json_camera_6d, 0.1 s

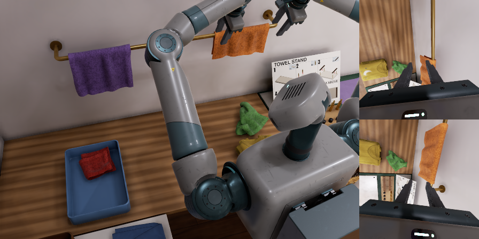R 399 -376 1348, -12 28 95, -23 -94 24, 46. L 164 -331 1306, -12 30 95, -31 -92 25, 46. Base. Camera 2099, 0 -68 -73
{"right": {"position": [0.399, -0.376, 1.348], "rotation": [-0.966, 0.193, -0.174, -0.232, -0.941, 0.245], "gripper": 0.046}, "left": {"position": [0.164, -0.331, 1.306], "rotation": [-0.943, 0.263, -0.203, -0.310, -0.917, 0.251], "gripper": 0.046}, "base": [0.000, 0.000, 0.000]}

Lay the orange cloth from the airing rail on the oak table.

{"right": {"position": [0.390, -0.415, 1.387], "rotation": [-0.966, 0.193, -0.174, -0.229, -0.948, 0.222], "gripper": 0.046}, "left": {"position": [0.182, -0.374, 1.349], "rotation": [-0.965, 0.195, -0.178, -0.233, -0.946, 0.224], "gripper": 0.046}, "base": [0.000, 0.000, 0.000]}
